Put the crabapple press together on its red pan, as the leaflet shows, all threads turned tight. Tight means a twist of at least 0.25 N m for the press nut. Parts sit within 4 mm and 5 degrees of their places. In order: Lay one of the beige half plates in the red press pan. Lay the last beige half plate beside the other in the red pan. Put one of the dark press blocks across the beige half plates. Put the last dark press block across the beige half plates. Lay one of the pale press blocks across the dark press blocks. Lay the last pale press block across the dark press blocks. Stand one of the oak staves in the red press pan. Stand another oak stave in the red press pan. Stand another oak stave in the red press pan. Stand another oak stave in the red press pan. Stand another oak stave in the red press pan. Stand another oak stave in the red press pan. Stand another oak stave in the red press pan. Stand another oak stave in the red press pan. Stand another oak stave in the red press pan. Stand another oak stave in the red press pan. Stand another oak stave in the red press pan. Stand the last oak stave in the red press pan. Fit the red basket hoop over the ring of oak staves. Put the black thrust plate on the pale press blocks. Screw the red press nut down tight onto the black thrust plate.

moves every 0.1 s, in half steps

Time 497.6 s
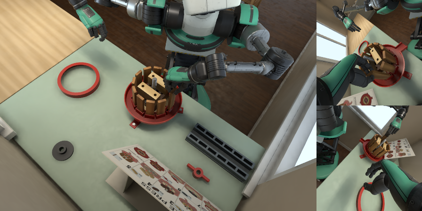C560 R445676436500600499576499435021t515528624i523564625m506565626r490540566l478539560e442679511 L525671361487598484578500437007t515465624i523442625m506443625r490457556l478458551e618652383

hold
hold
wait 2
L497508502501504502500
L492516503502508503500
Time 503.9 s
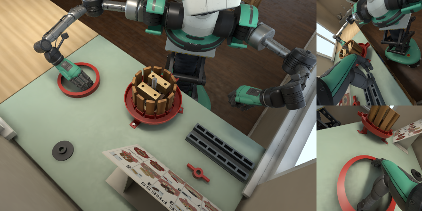C560 R418721409509599513583500445096t514476617i521617617m504618618r487619614l472615594e432672486 L588676350500600500575500434021t515471625i524435626m507435626r490459566l479461560e649659391

Rt499488490i500512490m500511491r501509493l497510489
Rt502490492i500510492m500512491r500509493
Rt502493493m500512490r500505496
Rt503493493i500503498m500510492r500506495
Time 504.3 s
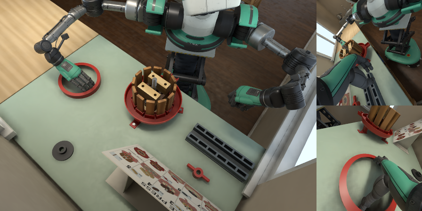C560 R418722409509599513583500445096t513470611i521629608m504628608r488628607l469624585e432672486 L588676350500600500575500434021t515471625i524435626m507435626r490459566l479461560e649659391

R500494500t502492492i500502498m500509493r500505495
R500482500t502490490r499505495
R500470500t502488490r499505496
R500468500t503487489r499506496
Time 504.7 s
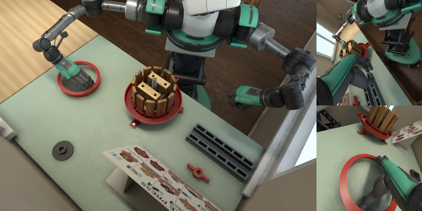C560 R418718409509599513583500445096t514470610i521629607m504630606r488628605l469624585e432672486 L588676350500600500575500434021t515471625i524435626m507435626r490459566l479461560e649659391

R501472502t503486488m500507497l500501498
R501480502t503485487r498507496
Rt503484486i500502499r498508495
Rt503483485m501508497
